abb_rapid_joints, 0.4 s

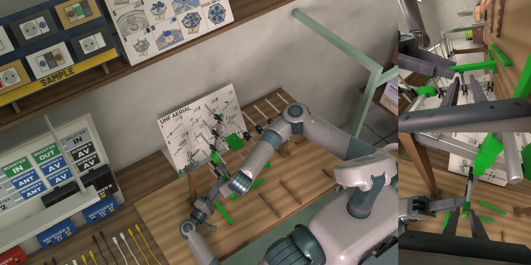R joints 90 -7 -102 102 62 -98 -73, 545 133 172, 51 -14 -85, 1 -98 18, 30. L joints 8 16 1 94 111 -67 -168, 589 132 140, 36 -92 16, 0 -18 -98, 32. Torso joints 752. Base. Camera -243 660 1666, 57 -30 -77, -53 -85 -6
T_ROB_R: MoveAbsJ [90.0,-7.3,-101.5,102.3,61.6,-97.9,-72.8], vmax, fine, tool0;
T_ROB_R: g_MoveTo 29.8;
T_ROB_L: MoveAbsJ [7.5,16.0,1.2,94.0,111.4,-67.4,-167.6], vmax, fine, tool0;
T_ROB_L: g_MoveTo 31.6;
Set_torso [752.1];
Set_base [0.0,0.0,0.0];

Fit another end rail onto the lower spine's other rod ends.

T_ROB_R: MoveAbsJ [89.9,-7.6,-101.5,103.2,61.7,-98.6,-71.7], vmax, fine, tool0;
T_ROB_L: MoveAbsJ [7.0,16.6,2.0,93.7,112.3,-68.4,-168.4], vmax, fine, tool0;
